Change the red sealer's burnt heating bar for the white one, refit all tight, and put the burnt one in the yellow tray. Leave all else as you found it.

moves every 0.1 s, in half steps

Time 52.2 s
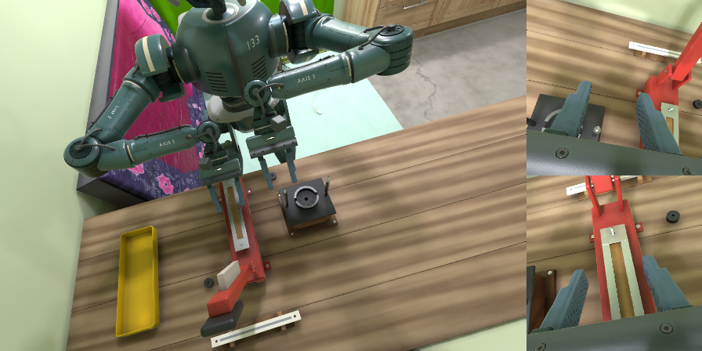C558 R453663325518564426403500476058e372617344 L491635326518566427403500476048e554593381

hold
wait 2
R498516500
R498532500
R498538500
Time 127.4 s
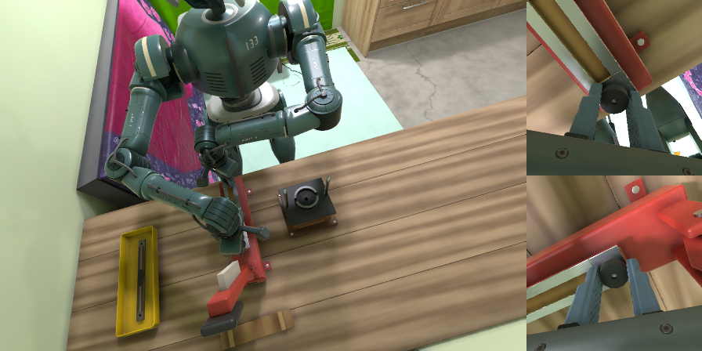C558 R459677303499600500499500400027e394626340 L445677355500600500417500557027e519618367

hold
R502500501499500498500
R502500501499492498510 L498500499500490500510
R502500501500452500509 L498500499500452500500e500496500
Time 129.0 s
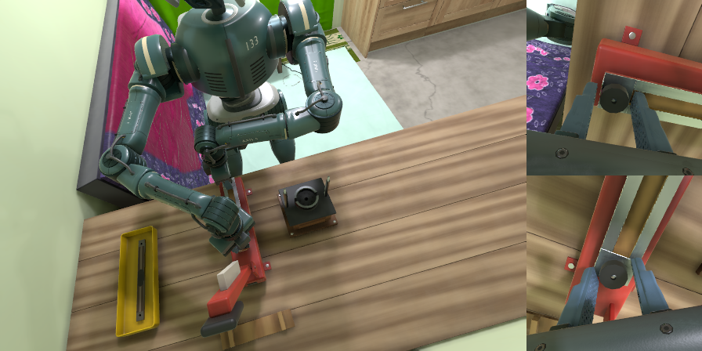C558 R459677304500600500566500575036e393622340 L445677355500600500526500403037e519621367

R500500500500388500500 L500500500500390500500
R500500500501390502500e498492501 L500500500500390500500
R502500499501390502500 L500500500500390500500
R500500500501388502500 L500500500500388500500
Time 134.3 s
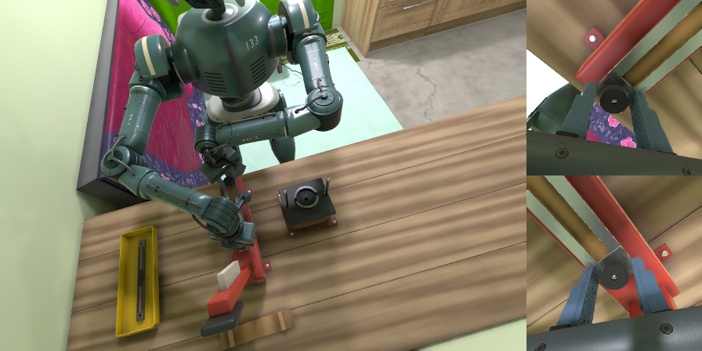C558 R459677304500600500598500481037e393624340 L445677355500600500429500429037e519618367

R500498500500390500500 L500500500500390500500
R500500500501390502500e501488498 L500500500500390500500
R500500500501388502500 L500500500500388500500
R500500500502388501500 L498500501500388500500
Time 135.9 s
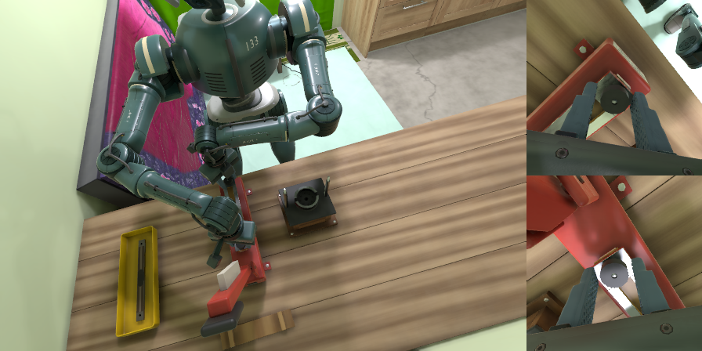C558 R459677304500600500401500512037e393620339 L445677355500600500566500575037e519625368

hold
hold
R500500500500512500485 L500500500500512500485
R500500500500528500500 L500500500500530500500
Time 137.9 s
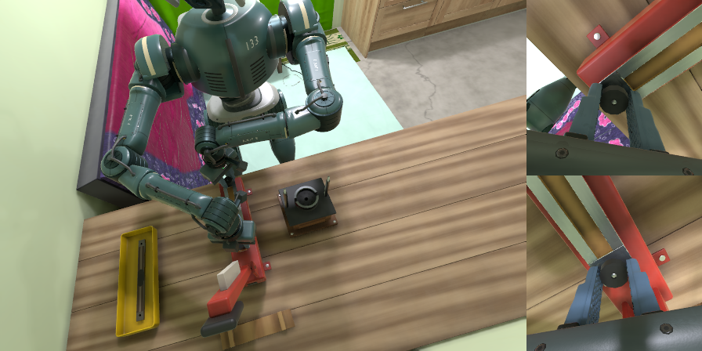C558 R459677303500600500600500493027e393624340 L445678355500600500439500421027e519619367

R501500504499610498500e500502500 L498500501500610500500e499492498
R501500504499608498500 L498500501501608502500
R501500504499608498500 L498500501501608502500
R501500502499608498500 L498500501501608502500
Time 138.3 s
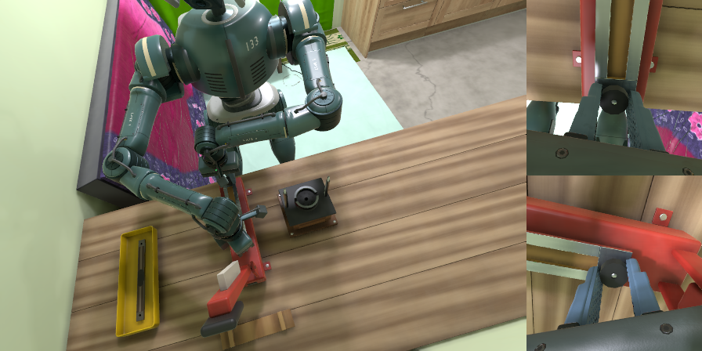C558 R459677303500600500563500422027e393625340 L445678355500600500400500491027e519618367

R501500502499608498500e501506502 L498500501501610502500e501492498
R502500501498600499500 L498500501501602502500
R502500501498564499500 L500500500501564502500
hold
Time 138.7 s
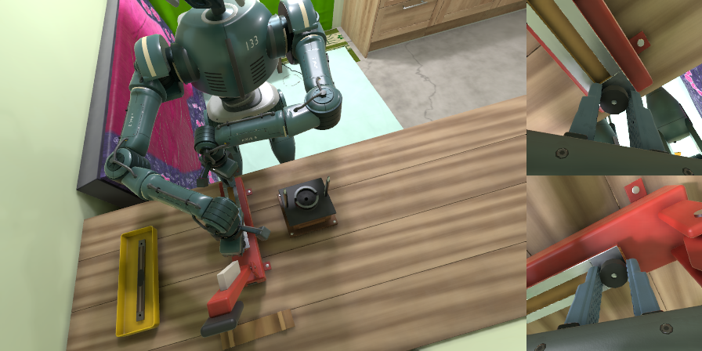C558 R459677303500600500499500400027e393626340 L445678355500600500418500557027e519617367

R502500501500504500500
hold
hold
R502500501500452500510 L500500500500454500510
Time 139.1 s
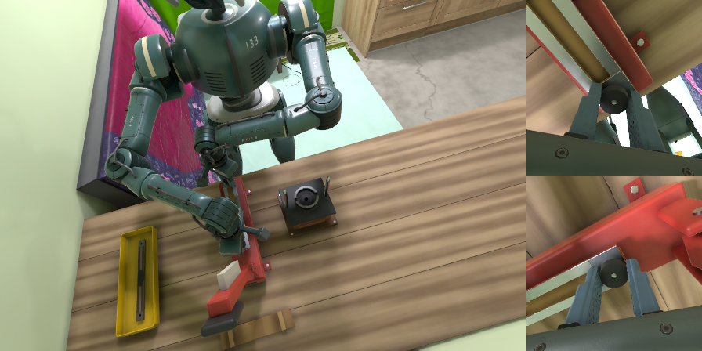C558 R459677303500600500498500400027e393626340 L445678355500600500418500557027e519617367

R502500501500408500500e498492499 L500500500500410500509
R500500500500392500500 L500500500500394500500
R498500501501390502500 L500500500500392500500e500502500
R500500500501390502500 L500500500500390500500
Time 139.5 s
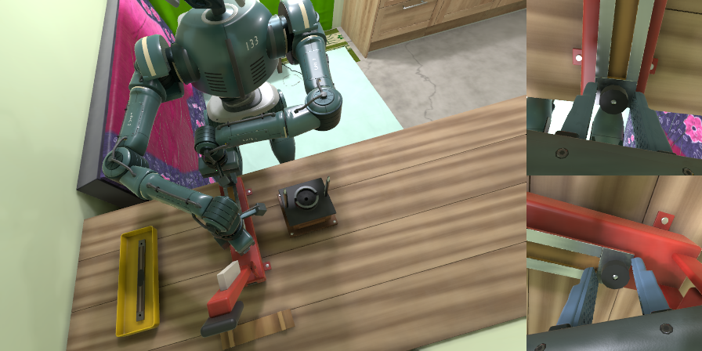C558 R459677304500600499567500426037e393625340 L445678355500600500401500486036e519618367

R500500500502392501500 L500500500500392500500
R500500500502392501500e501488498 L500500500500392500500
R500500500500392500500 L500500500499390498500e500498500
R499498498500392500500 L500500500499390498500
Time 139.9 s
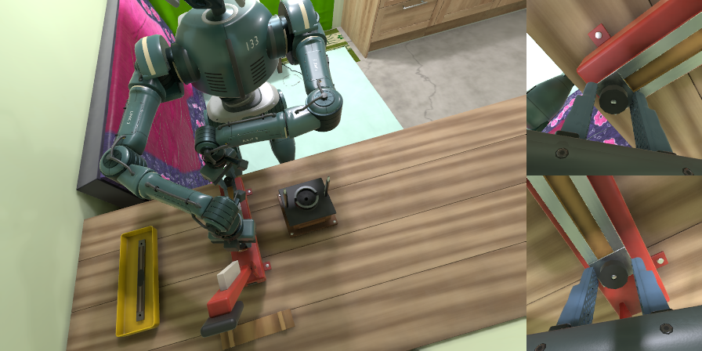C558 R459677304500600499600500508037e393623340 L445678355500600500451500413036e519619367

R498500501502390501500 L498500501500392500500
R500500500501390502500 L500500500500392500500
R502500499501390502500 L502500499500390500500
R500500500501392502500e499490498 L500500500500390500500e501504502
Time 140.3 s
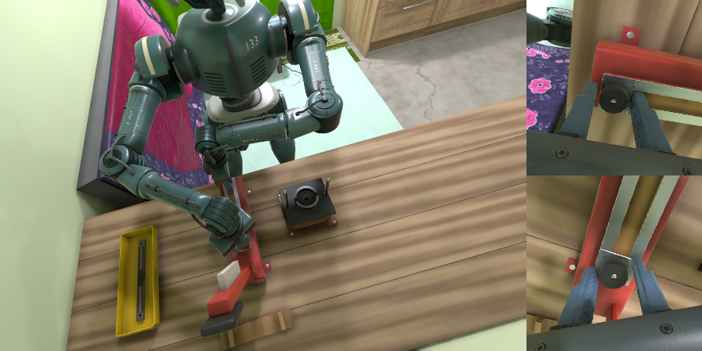C558 R459677303500600500562500579037e393623340 L445678355500600500531500405036e519621367

R500500500502392501500 L500500500500392500500
R500500500500390500500 L500500500500392500500
R500500500500390500500 L500500500500392500500e500502500
R500500500501392502500 L500500500499392498500
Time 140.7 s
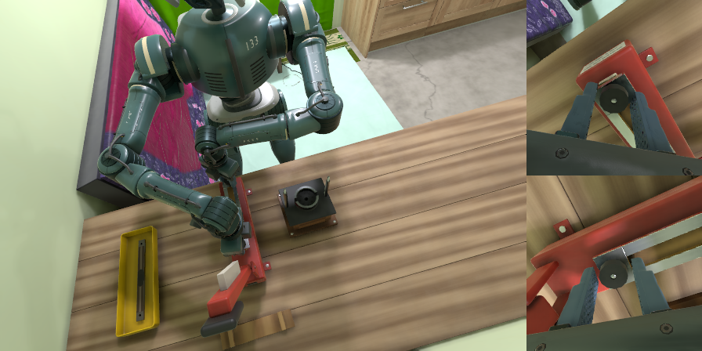C558 R459677303500600499484501599037e392622339 L445677354500600500590500457036e519621367

R500500500501390502500e500492500 L499500502500390500500
R500500500501390502500 L500500500500390500500
R500500500501400502500 L500500500500400500500
R500502500502436501500 L500500500500438500500
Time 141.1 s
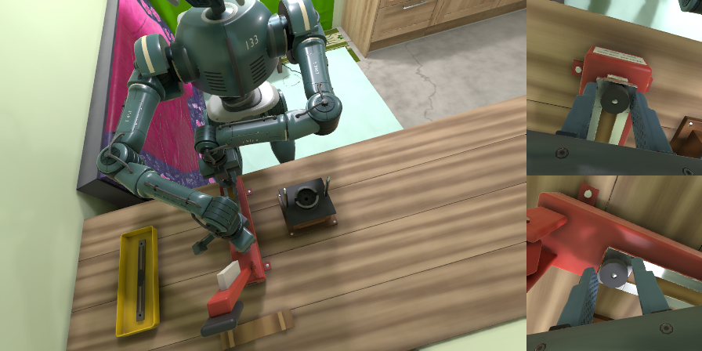C558 R459677303500600500421500561037e393620339 L445677355500600500595500531036e519623367

L500500500500478500500
L500500500500496500500
hold
R500500500499502498482 L500500500500502500482
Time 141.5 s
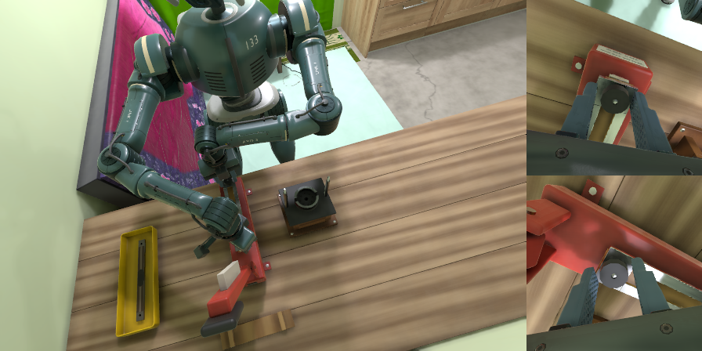C558 R459677303500600500418500558037e393621339 L445677355500600500594500535035e519624368

R500500500499510498500 L500500500500512500500
R500500500498526501500 L500500500500526500500
R500500500498556501500e498498501 L500500500500556500500
R500500500500584500500 L500500500501584502500
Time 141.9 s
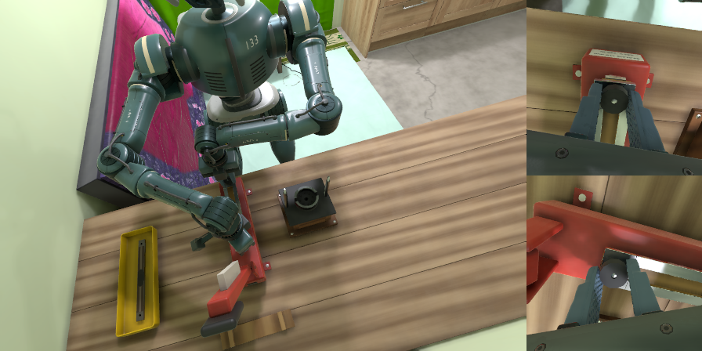C558 R459677303500600499433500574027e393621339 L445677355500600500599500513027e519623367

R500500500499598498500 L500500500501598502500
R500500500499600498500e498500501 L500500500500600500500e499488498
R498500501499602498500 L500500500500602500500
R498500501498602499500 L500500500500602500500
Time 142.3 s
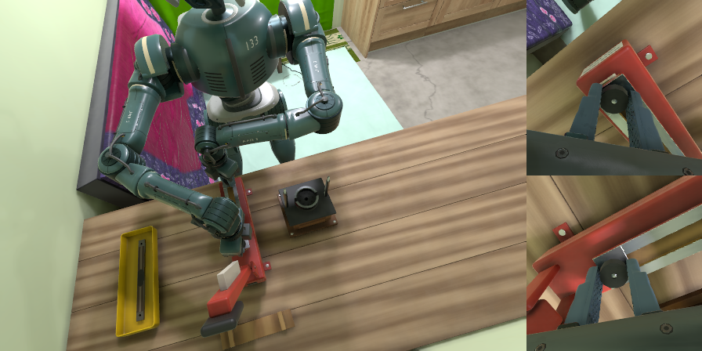C558 R459677303500600500511500599027e393621339 L445677355500600500576500435027e519621367

R498500501498602499500 L500500500500602500500
R499500502498602501500e500502500 L500500500500600500500
R499500502500602500500 L500500500500600500500
R499500502500600500500 L500500500500600500500e498490499
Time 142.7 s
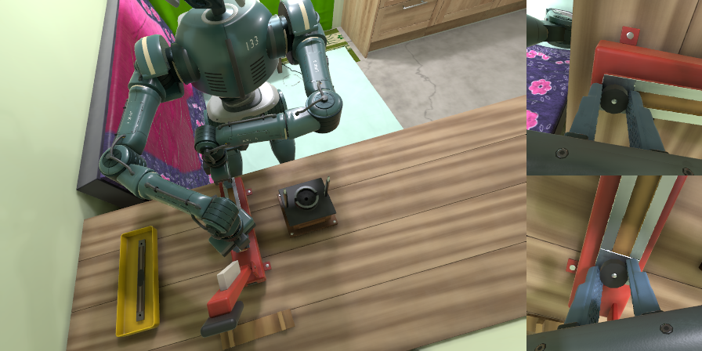C558 R459677303500600500577500564027e393622339 L445678355500600500511500401027e519620367

R499500502498600501500 L500500500501602502500
R501500502498600499500e498502501 L500500500501602502500
R501500502499602498500 L500500500500602500500
R501500502500602500500 L499500498500602500500
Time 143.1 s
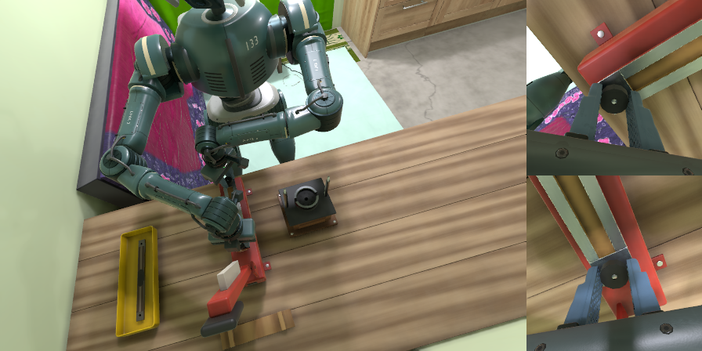C558 R459677303500600500600500495027e393623340 L445678355500600500440500420026e519619367

R501500502500602500500 L500500500500604500500
R500500500499604498500e498502501 L499500498500604500500e498490499
R500500500499604498500 L498500501500606500500
R499500498498604501500 L498500501500606500500
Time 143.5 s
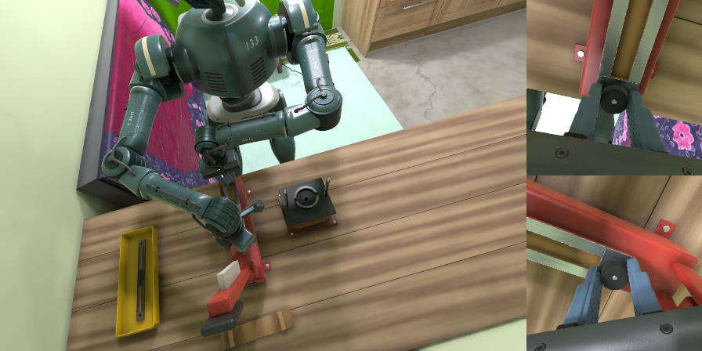C558 R459677304500600500570500428028e393624340 L445678355500600500401500484027e519618367

R498500499498604501500 L500500500501604502500
R498500501499598498500 L500500500501596502500
R498500501499562498500e496502501 L498500501498562501500
R498500501500524500500
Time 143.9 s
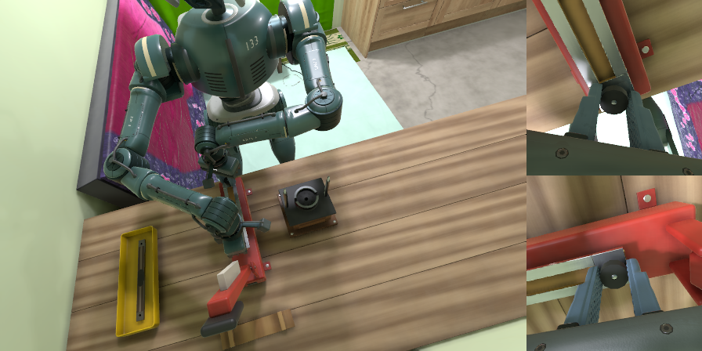C558 R459677303500600500522500402027e393626340 L445678355500600500407500537027e519618367

hold
hold
R501500502500524500500 L500500500502526499500
R501500502500544500500 L500500500502544499500e500494500
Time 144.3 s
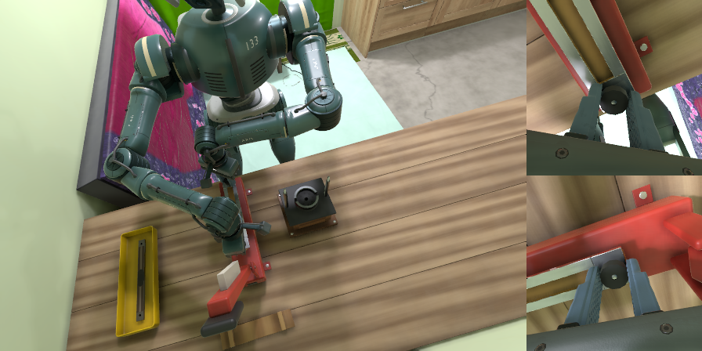C558 R459677303500600500514500401027e393626340 L445678354500600500410500544027e519618367

R499500502500534500500 L501500502500534500500
hold
hold
R500500500500500500500
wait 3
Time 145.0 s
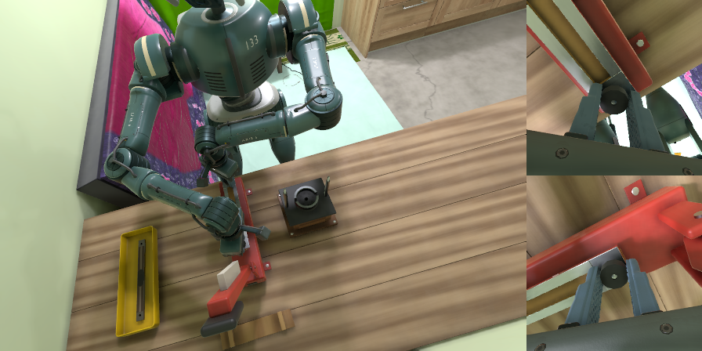C558 R459677303500600500500500400026e393626340 L445678355500600500417500556027e519617367

R500500500500500500524 L500500500500502500523
hold
hold
L500500500
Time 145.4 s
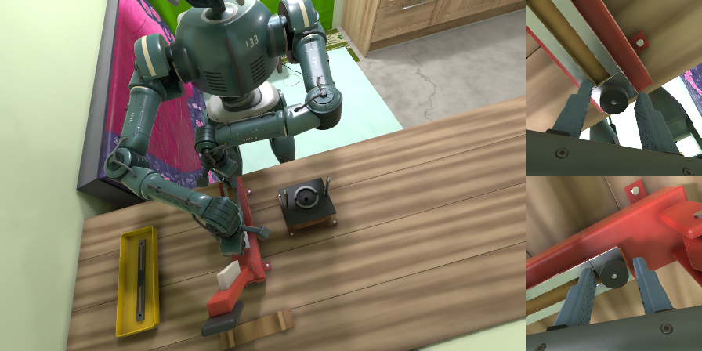C558 R459677303500600500500500400045e393626340 L445678355500600500418500557050e519617367

hold
hold
R500498500 L500498500
R501482502 L500482500
R499460502500502500500 L502460499
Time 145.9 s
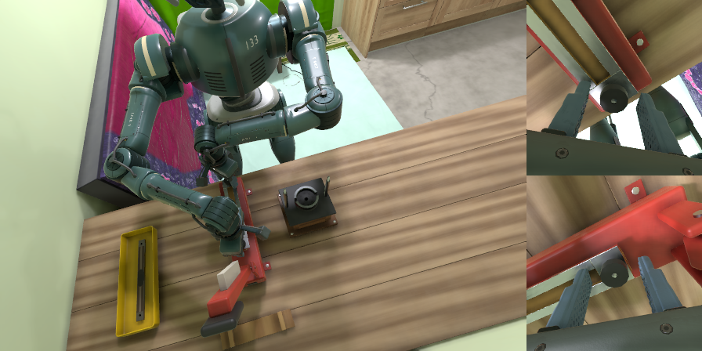C558 R459676303500600500500500400050e393625340 L445676355500600500418500557050e519616367

R491446504500502494500 L508444498495500503500
R479440507500500485500 L517436495488500509500
R468446510500498475500 L529438492481498513500
R458456515500498469500 L539446490475498517500
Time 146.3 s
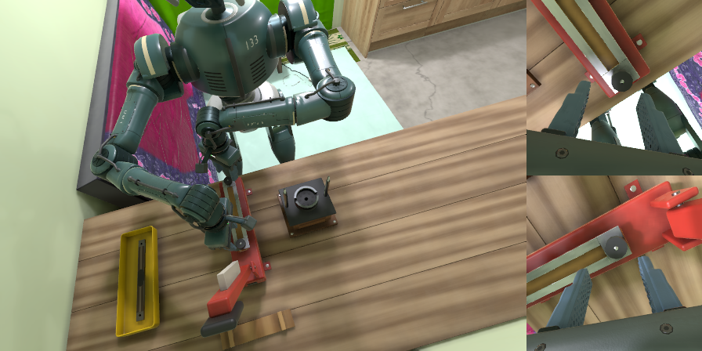C558 R455664305511599499500499400050e384623341 L449663354494599491417500556050e527610368

R455466516501500465500 L543452491472500520500
R453468516501500465500 L545454490472500520500
R453468516501500465500 L543454489472500520500
R453466516501500465500 L543454489472500520500
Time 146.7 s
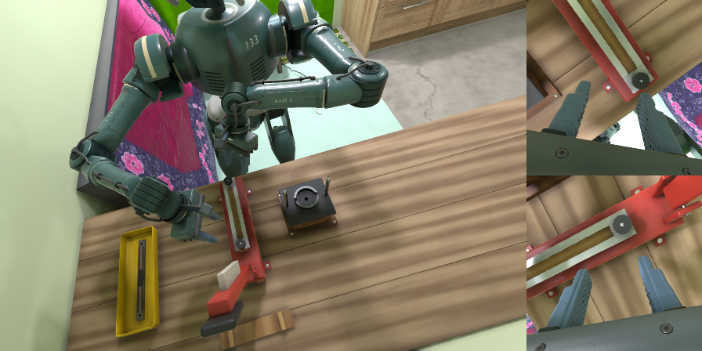C558 R444656308536593499500499400050e364625349 L458653352479593470417499556050e545607373

R453466516501500465500e424500551 L545454490472500518500
R453466516502500467500 L546454492472500518500
R453466516502500467500 L544456493472500520500
R456468515500498467500 L541458491474500519500
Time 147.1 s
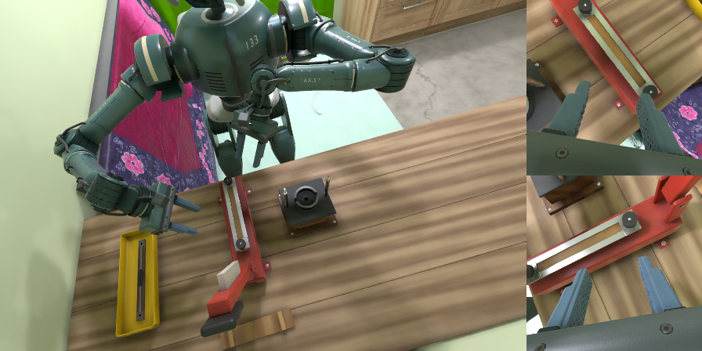C558 R434648312559581500500500400050e348625361 L468642350466581451417500556050e561607383

R464474513499498473500 L533464493479498514500
R473480509501500481500 L524474496484498508500
R485490504 L514486496491500504500
R496498501501500498500
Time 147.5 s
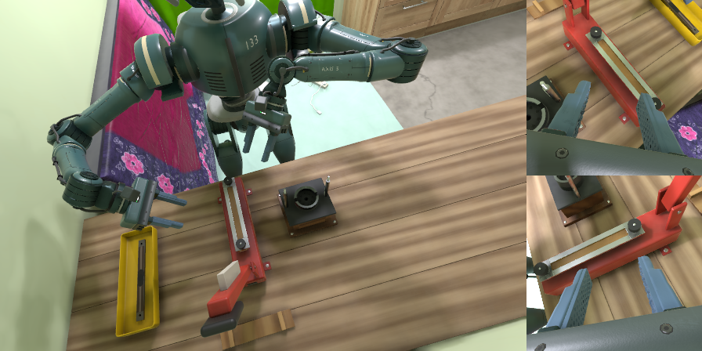C558 R428644314571571500500500400050e341625369 L474636349461571441417500556050e569608391

hold
R500500500500500500500
hold
hold
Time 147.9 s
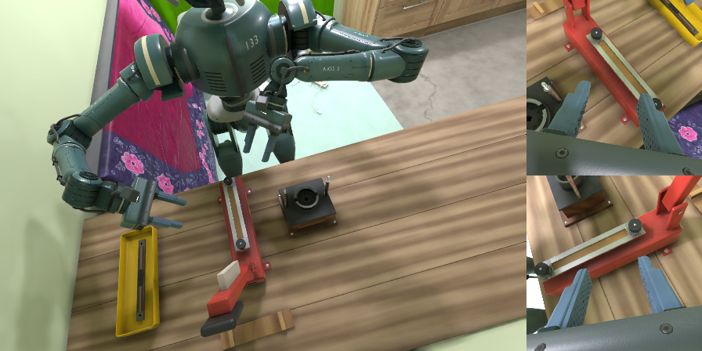C558 R428644314571571500500500400050e341625369 L474636349461571441417500556050e569608391

hold
hold
hold
hold
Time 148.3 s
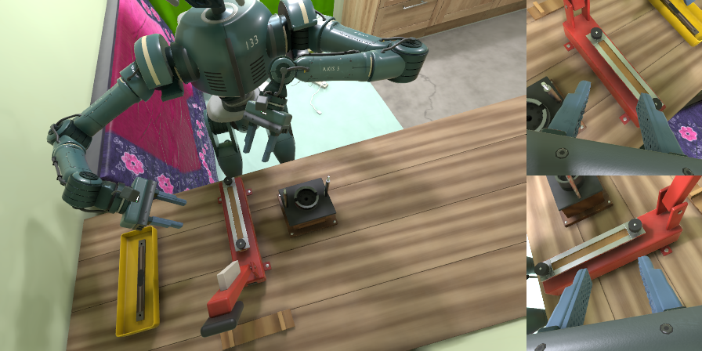C558 R428644314571571500500500400050e341625369 L474636349461571441417500556050e569608391

done
